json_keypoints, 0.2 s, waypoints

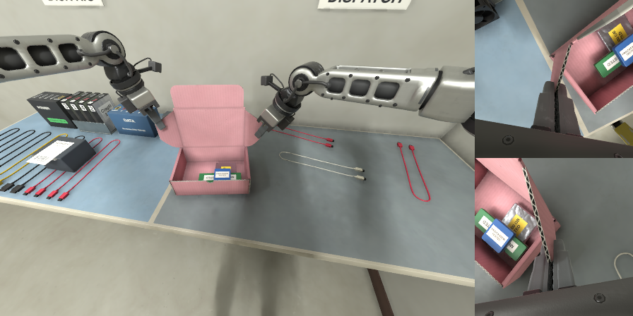R 559 -73 158, 25 39 -89, 79 -61 -4, 2. L 557 234 192, 13 -21 -97, -75 -66 4, 2. Base. Head 0 45. Camera 121 0 482, 71 0 -71, 0 -100 0
{"right": {"points": [528.8, -119.0, 264.7, 549.7, -65.9, 158.5, 567.3, -79.5, 157.5]}, "left": {"points": [542.0, 259.7, 308.4, 548.9, 227.3, 192.6, 565.5, 241.7, 191.6]}, "base": [0.0, 0.0, 0.000], "head": [-0.002, 0.783]}

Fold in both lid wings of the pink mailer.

{"right": {"points": [504.5, -89.7, 266.2, 540.8, -49.7, 158.5, 551.9, -66.7, 157.9]}, "left": {"points": [525.1, 237.6, 309.0, 541.6, 211.8, 192.5, 551.6, 229.5, 191.8]}, "base": [-0.1, 0.0, 0.000]}
